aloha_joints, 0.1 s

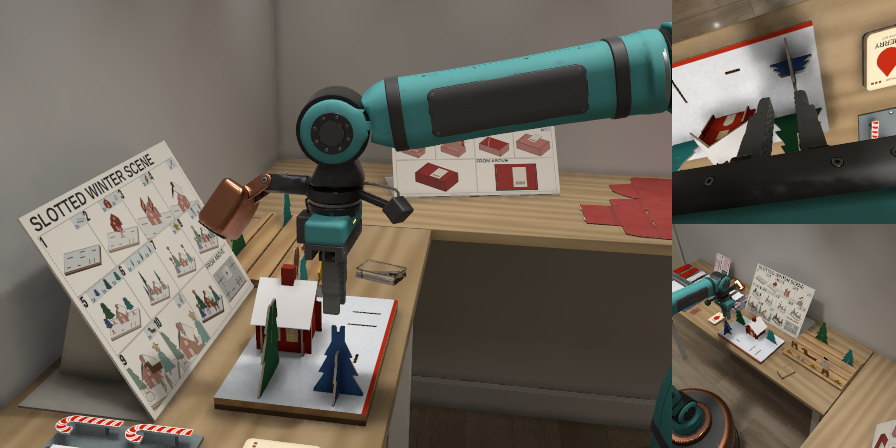R joints -21 -14 115 0 79 9, 476 165 147, 0 1 -100, -21 98 1, 22. Base. Camera 104 933 548, 41 -85 -33, -90 -43 0
[-0.375, -0.249, 2.003, 0.006, 1.384, 0.161, 0.20, 0.000, 0.000, 0.000]

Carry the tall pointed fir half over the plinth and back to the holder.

[-0.264, -0.203, 1.904, 0.001, 1.445, 0.225, 0.20, 0.000, 0.000, 0.000]
